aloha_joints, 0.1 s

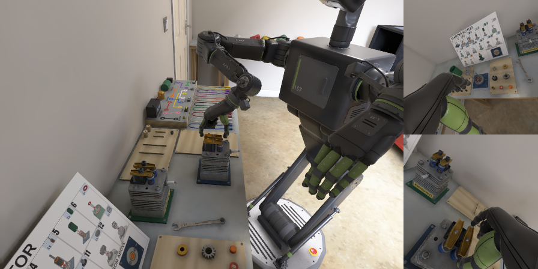R joints 97 26 -104 123 58 -100 127, 424 -93 166, 2 0 -100, 87 -49 1, 48, tips 15 4 124, 15 91 125, 6 43 74, -10 41 66, -22 40 59. L joints 54 71 -15 123 76 -102 37, 405 345 339, 0 0 -100, -100 0 0, 96, tips 15 12 123, 21 -106 124, 4 -106 125, -13 -107 122, -28 -104 102. Torso joints 445. Base. Camera 780 530 652, -36 -74 -56, -90 43 2
[0.942, 1.235, -0.268, 2.153, 1.323, -1.781, 0.652, 1.00, 0.015, 0.012, 0.123, 0.021, -0.106, 0.124, 0.004, -0.106, 0.125, -0.013, -0.107, 0.122, -0.028, -0.104, 0.102, 1.693, 0.462, -1.820, 2.152, 1.020, -1.737, 2.210, 0.50, 0.015, 0.004, 0.124, 0.015, 0.091, 0.125, 0.006, 0.043, 0.074, -0.010, 0.041, 0.066, -0.022, 0.040, 0.059, 0.445, 0.000, 0.000, 0.000]

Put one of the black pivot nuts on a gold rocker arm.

[0.943, 1.233, -0.269, 2.152, 1.322, -1.782, 0.652, 1.00, 0.015, 0.012, 0.123, 0.021, -0.106, 0.124, 0.004, -0.106, 0.125, -0.013, -0.107, 0.122, -0.028, -0.104, 0.102, 1.699, 0.463, -1.813, 2.152, 1.029, -1.740, 2.205, 0.49, 0.015, 0.004, 0.124, 0.015, 0.090, 0.125, 0.006, 0.043, 0.074, -0.010, 0.041, 0.065, -0.021, 0.039, 0.060, 0.445, 0.000, 0.000, 0.000]
